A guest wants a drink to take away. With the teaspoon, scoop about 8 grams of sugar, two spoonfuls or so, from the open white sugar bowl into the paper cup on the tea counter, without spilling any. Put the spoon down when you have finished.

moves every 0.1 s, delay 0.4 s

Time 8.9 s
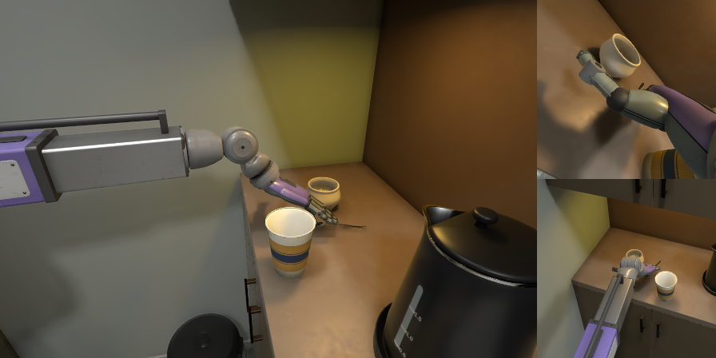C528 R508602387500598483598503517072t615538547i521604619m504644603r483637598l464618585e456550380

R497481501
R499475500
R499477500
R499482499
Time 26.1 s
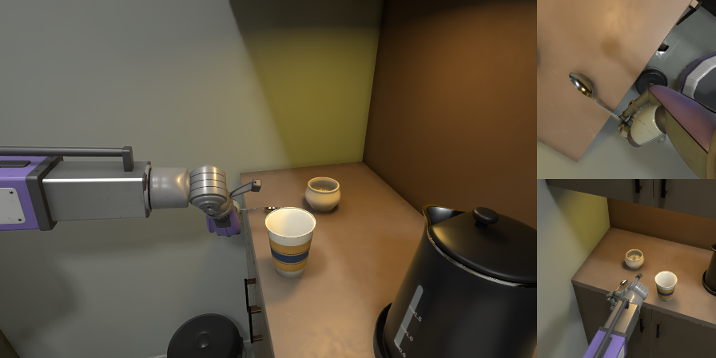C528 R476605410501526596506596474000t515541621i524552620m506552622r492529571l484530562e446562364

R509476512511511508500
R511477511511512509500t501514494r500500497l500500499
R513478511511512509500
R515478510511512508500
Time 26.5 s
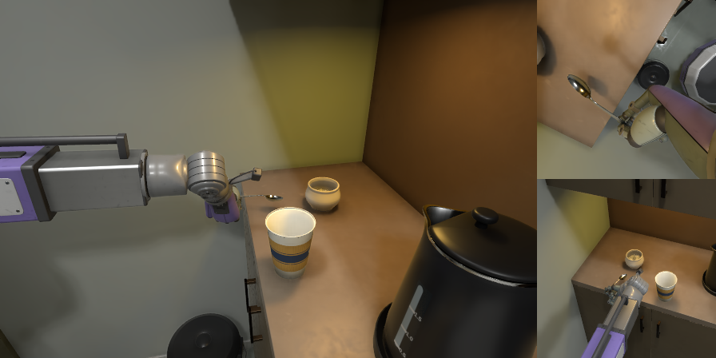C528 R477596413506520598498598480000t515541621i524552620m506552622r492528567l483530558e447556364

R516478510512512508500
R516478509512513508500
R517479509511513508500
R517479509511512509500
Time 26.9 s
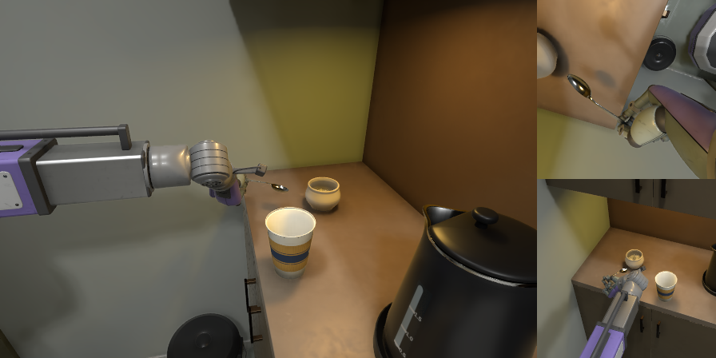C528 R482586418521507597483599496000t515541621i524552620m506552622r492528565l483531557e448553365

R518479508512512509500
R519480508512512508500
R520481507511512508500
R521481506511512508500
